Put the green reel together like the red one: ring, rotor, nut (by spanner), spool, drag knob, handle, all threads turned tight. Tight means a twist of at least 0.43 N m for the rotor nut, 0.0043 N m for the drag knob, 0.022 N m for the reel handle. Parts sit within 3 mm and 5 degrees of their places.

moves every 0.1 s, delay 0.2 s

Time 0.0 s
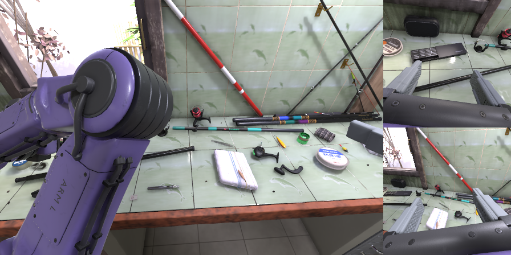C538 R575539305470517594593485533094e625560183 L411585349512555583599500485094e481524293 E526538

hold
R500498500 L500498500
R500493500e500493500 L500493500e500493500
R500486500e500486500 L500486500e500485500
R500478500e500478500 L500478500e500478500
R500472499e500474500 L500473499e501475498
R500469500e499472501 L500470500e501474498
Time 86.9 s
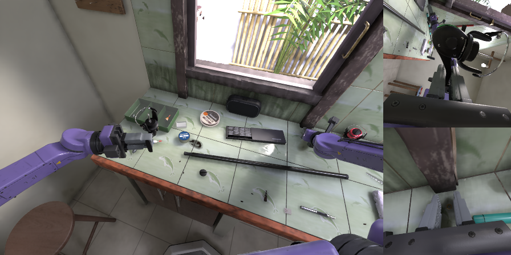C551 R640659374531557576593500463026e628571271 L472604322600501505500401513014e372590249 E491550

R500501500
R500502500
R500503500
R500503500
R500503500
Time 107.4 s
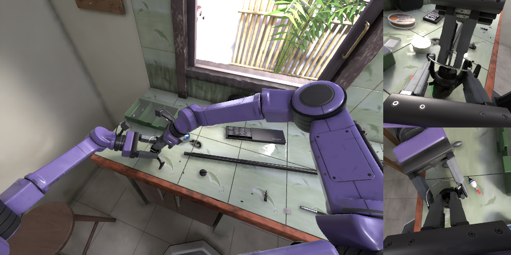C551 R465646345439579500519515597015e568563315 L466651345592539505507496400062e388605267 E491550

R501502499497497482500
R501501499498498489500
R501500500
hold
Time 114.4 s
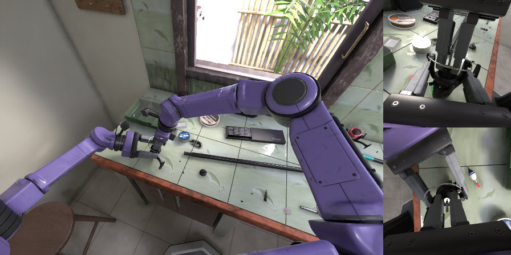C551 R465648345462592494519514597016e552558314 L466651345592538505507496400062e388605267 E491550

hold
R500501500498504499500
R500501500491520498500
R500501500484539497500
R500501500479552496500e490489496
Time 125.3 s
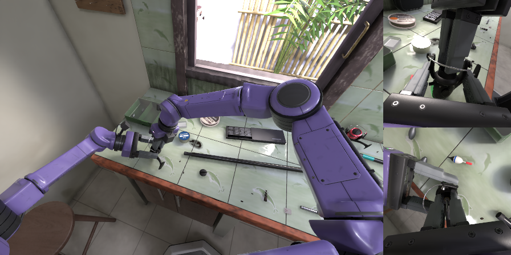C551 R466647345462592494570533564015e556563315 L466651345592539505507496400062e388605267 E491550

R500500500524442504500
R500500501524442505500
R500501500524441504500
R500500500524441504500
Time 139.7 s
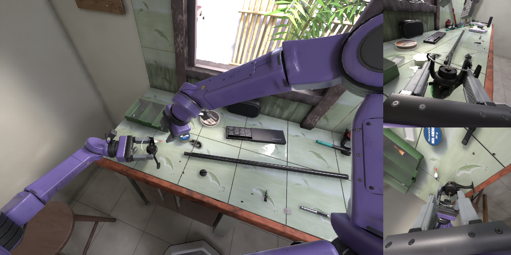C551 R481620341462589524550542424040e564523296 L462644342599509509508511401062e388612260 E491550

R522467486532464484500 L507452493497500495500
R523467486532464482500 L512449491496500499500
R523467485532465480500e513475453 L514447489496501500500
R524466486532466478500e525485462 L514448489496501499500
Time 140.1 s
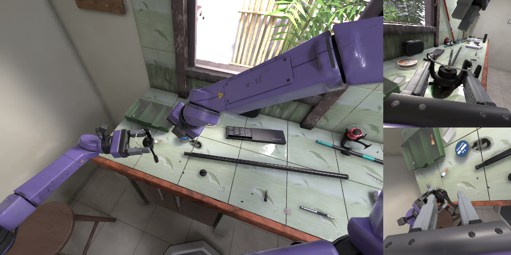C551 R488609336462584540580551469040e567514284 L463629341600500509509509401062e386610258 E491550

R523466486532468477500e537495472 L514449490495500499500
R522466487532469475500e544503479 L512456492496500500500
R518468486530472475500e541507485 L511462493497500500500
R496478481521481482500e520507502 L508471494498500500500
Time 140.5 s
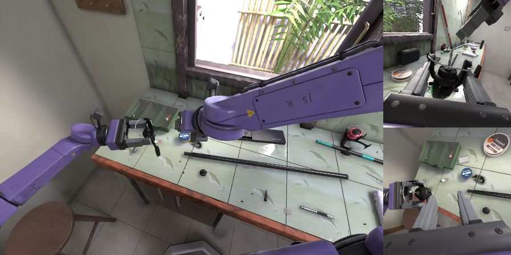C551 R497596331464574556593527525040e576507270 L468611337600500509509504400062e381604256 E491550

R471490477e494506522 L506477495498500499500
R452503475e471507537 L502487497
R448510478500500500500e461510543 L499494500
R456518485e460513540
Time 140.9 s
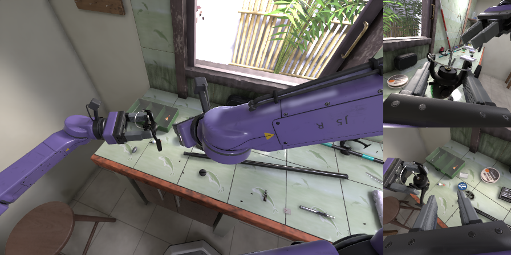C551 R491589323465567566588500548040e580510273 L471600335600500508508501400062e378600255 E491550

R469523493
R482525501
R491523504500500501472 L501500499
R496515504
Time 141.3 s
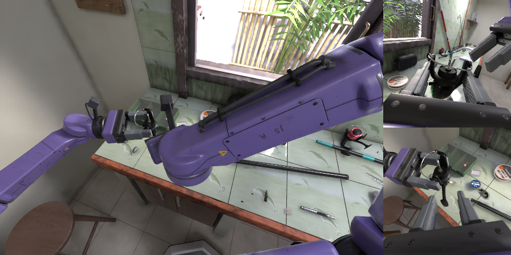C551 R479596319465567566588499548040e570513282 L471599335600500508508500400062e378599255 E491550

hold
hold
hold
hold
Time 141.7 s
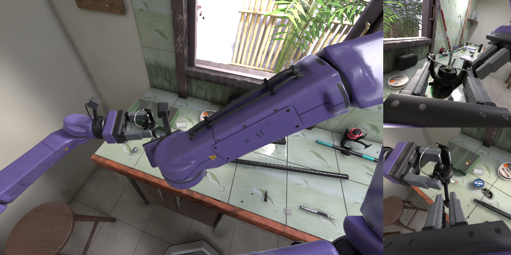C551 R477601320464566566588500548013e565515286 L471600335600501509509501400062e378599255 E491550

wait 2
B500500505
B500500513
B500500524
B500500533
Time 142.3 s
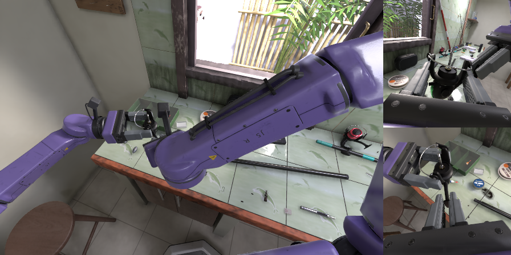C551 R477600320464566566588500548013e565515286 L471600335600501509509501400062e378599255 E491550

R499501500 L499498499 B500500542
R499501500 B500500550
B500500558
B500500565
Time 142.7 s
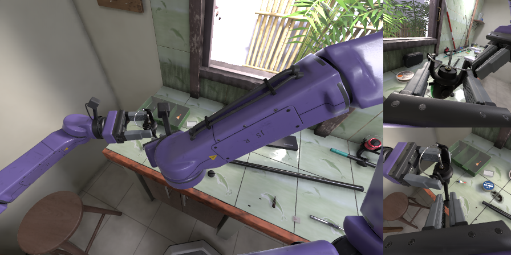C551 R477601320464566566588500548013e563515287 L471600335600501508508501400062e377599252 E491550

R499501500 L499499499 B500500570
B500500575
B500500578
B500500581
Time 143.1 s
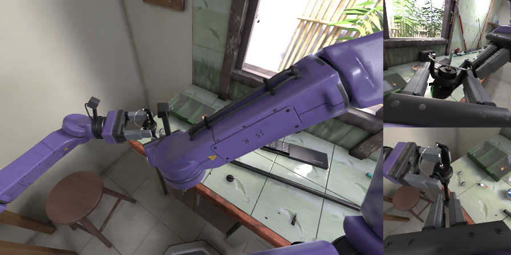C551 R477601320464566566588500548013e564515286 L470600335600501508508501400062e378599255 E491550

B500500583
B500500584
B500500583
B500500580
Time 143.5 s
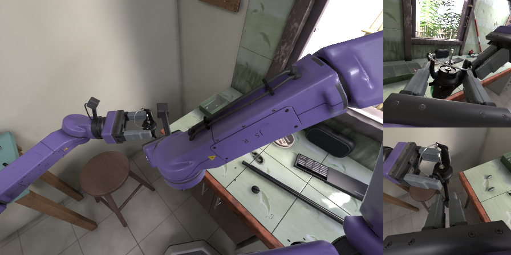C551 R477601320464566566588500548013e564515286 L470600335600501508508501400062e378599255 E491550

B500500577
B500500573
B500500568
B500500561
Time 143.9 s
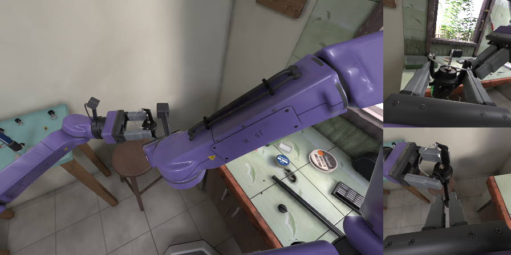C551 R477601320464566566588500548013e564515286 L470600335600500508508501400062e378599255 E491550

B500500554
L502498500 B500500546
B500500537
B500500528
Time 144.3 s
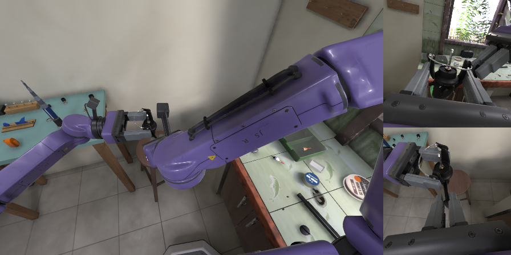C551 R477601320464566566588500548013e564515286 L470600335600500508508501400062e378599255 E491550

R502501501 B500500519
B500500509
L502499500 B498500502
B494500499
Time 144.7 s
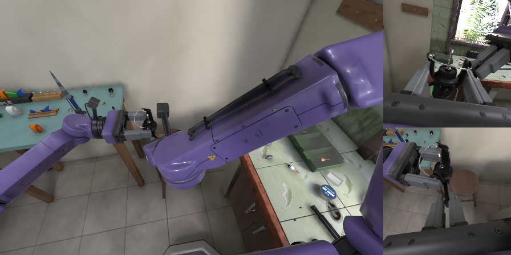C551 R477601320464566566588500548013e564515286 L470600335600501508508501400062e378599255 E491550

B489500499
B484500500
B478500500
B473500500
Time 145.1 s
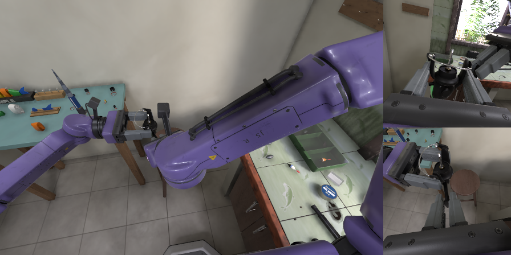C551 R477601320464566566588500548013e564515285 L471600335600501508508501400062e378599255 E491550

R501500499 L501498498 B468500500
B463500500
B459500500
B454500500
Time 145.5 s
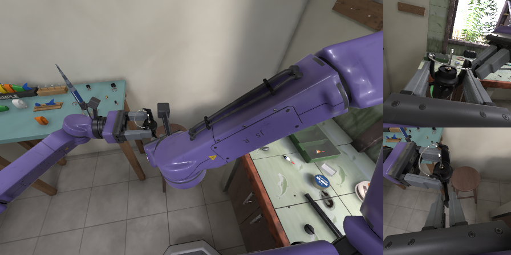C551 R477601320464566566588500548013e565515286 L471600335600501508508501400062e378599255 E491550

B450500500
B446500500
B443500500
B439500500
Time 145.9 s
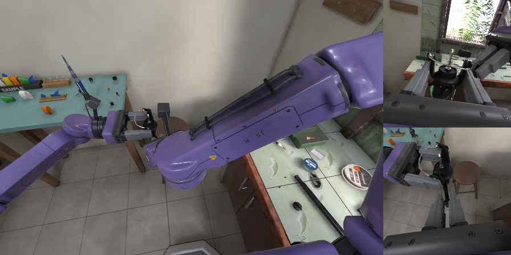C551 R477601320464566566588500548013e565515286 L471600335600500508508501400062e378599255 E491550

B436500500
B433500500
B431500500
B428500500
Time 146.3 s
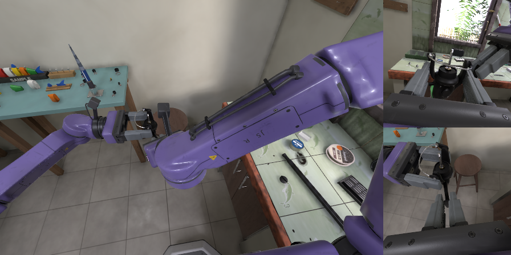C551 R477601320464566566588500548013e565515286 L471600335600500508508501400062e378599255 E491550

B427500500
B425500500
B425500500
B424500500
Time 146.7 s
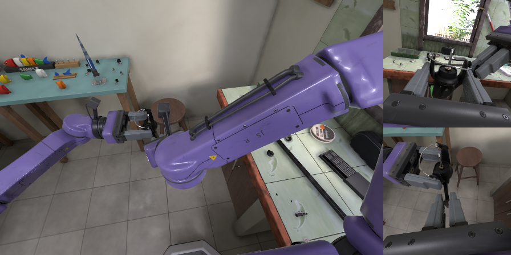C551 R477601320464566566588500548013e565515286 L471600335600500508508501400062e378600255 E491550

B424500500
B423500500
B424500500
B425500500
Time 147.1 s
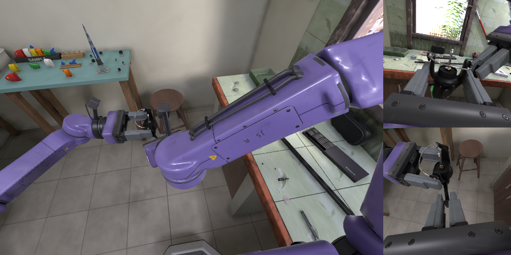C551 R477601320464566566588500548013e565515286 L471600335600500508508501400062e378600255 E491550

B426500500
B428500499
B430500499
B432500500
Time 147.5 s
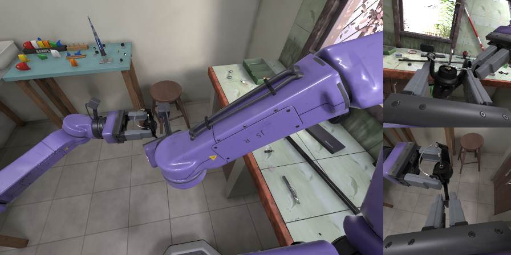C551 R477601320464566566588500548013e565515286 L471600335600500508508501400062e378600255 E491550

B435500500
B438500500
B441500500
B445500500
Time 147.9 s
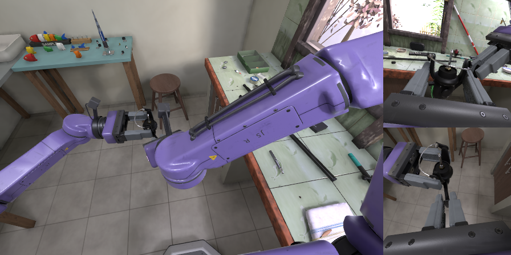C551 R477601320464566566588500548013e565515286 L471600335600500508508501400062e378600255 E491550

B449500500
B453500500
B457500500
B462500500
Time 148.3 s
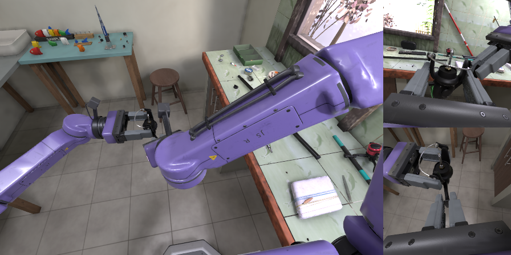C551 R477600320464566566588500548013e565515287 L471600335600500508508501400062e378600256 E491550

B467500500
B472500500
B476500500
B481500500
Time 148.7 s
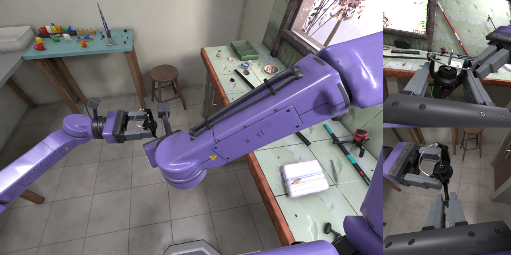C551 R477600320464566566588500548013e565515287 L471599335600500508508501400062e378600256 E491550

B487500500
B493500500
B497500499
B500500494
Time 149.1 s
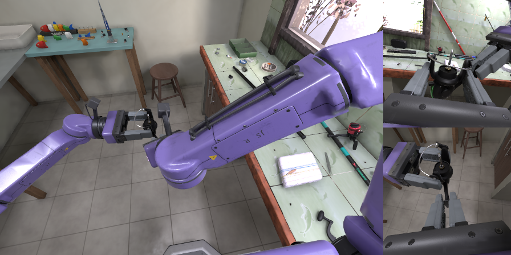C550 R477600320464566566588500548013e565515287 L471599335600500508508501400062e378600256 E491550

B500500486
B500500476
L502498499 B500500467
B500500459
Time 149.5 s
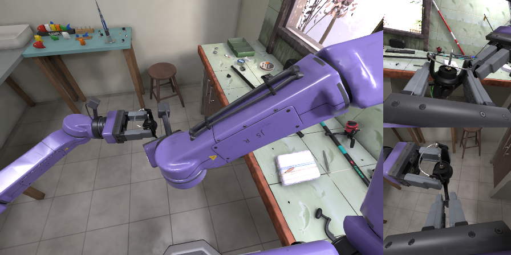C551 R477601320464566566588500548013e565515286 L471600335600500508508501400062e378599255 E491550

L502499500 B500500452
R501501501 B500500445
L502499500499501499500 B500500438
B500500432
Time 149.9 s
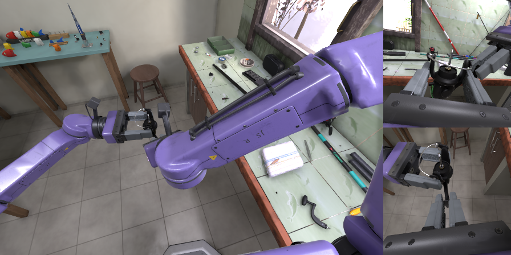C551 R477601320464566566588500548013e565515286 L471600335600501508508501400062e378599255 E491550

R502500501 B500500427
B500500423
B500500419
B500500417
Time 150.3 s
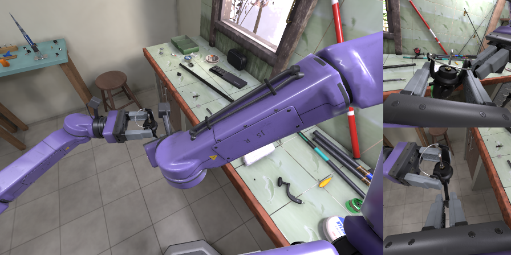C551 R477601320464566566588500548013e565515286 L471600335600500508508501400062e379600256 E491550

B500500416
B500500416
B500500416
B500500418
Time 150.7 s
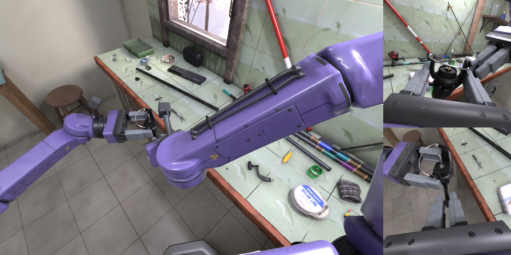C551 R477601320464566566588500548013e565515286 L471600335600500508508501400062e379600256 E491550

B500500421
B500500424
B500500428
B500500434
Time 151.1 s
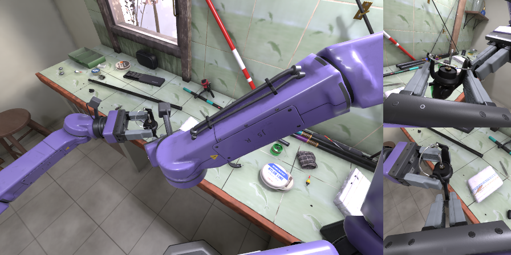C551 R477601320464566566588500548013e565515286 L471600335600500508508501400062e378600256 E491550

B500500441
B500500447
B500500455
R499501500 B500500463
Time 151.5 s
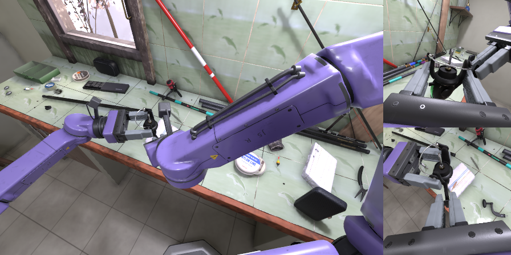C551 R477601320464566566588500548013e565515286 L471600335600500508508501400062e378600256 E491550

B500500471
L499499499 B500500479
R499500500 B500500489
L499498499
